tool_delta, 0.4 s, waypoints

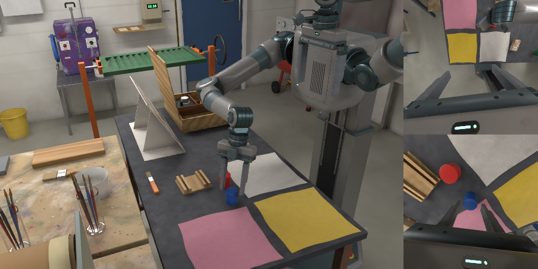R 80 727 950, -12 97 -22, 88 0 -48, 63. L 331 350 950, 0 100 0, -45 0 89, 128. Base. Camera 791, -2 47 88, 100 4 0

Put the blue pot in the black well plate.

R505500517500499500500 L500499500 B500500500
